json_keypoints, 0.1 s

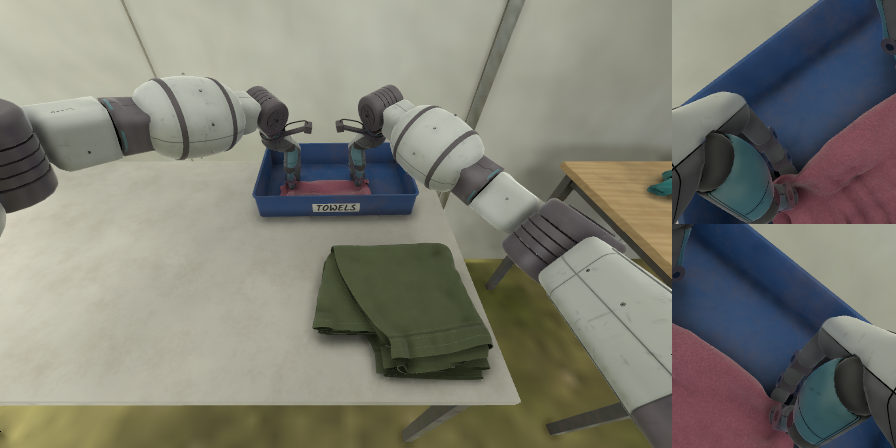R 917 -69 33, -27 -1 -96, 95 15 -27, 0, tips 24 51 151, 31 72 155, 6 69 153. L 906 134 32, -27 -1 -96, -96 5 27, 2, tips 22 -48 153, 31 -71 155, 5 -70 154. Base. Head 0 46. Camera 230 0 545, 70 0 -72, 0 -100 0
{"right": {"points": [948.9, -67.9, 149.0, 907.1, -70.6, 36.1, 926.1, -67.7, 30.7], "thumb": [24.4, 50.8, 151.3], "index": [30.8, 72.3, 154.6], "middle": [5.8, 69.0, 153.3]}, "left": {"points": [938.4, 135.8, 147.6, 894.8, 135.0, 35.3, 916.4, 133.8, 29.1], "thumb": [21.5, -47.5, 152.6], "index": [30.6, -70.9, 154.6], "middle": [5.3, -69.8, 153.9]}, "base": [0.0, 0.0, 0.000], "head": [0.000, 0.801]}

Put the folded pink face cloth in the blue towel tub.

{"right": {"points": [945.6, -68.1, 148.4, 901.6, -70.9, 36.3, 920.6, -67.9, 30.6], "thumb": [24.3, 68.2, 144.0], "index": [29.6, 56.3, 148.4], "middle": [6.4, 64.2, 151.1]}, "left": {"points": [936.9, 136.2, 146.2, 891.6, 135.8, 34.7, 910.6, 134.5, 28.7], "thumb": [23.7, -70.0, 143.9], "index": [29.5, -55.8, 148.7], "middle": [6.4, -62.4, 151.0]}, "base": [0.0, -0.2, 0.000], "head": [0.002, 0.801]}
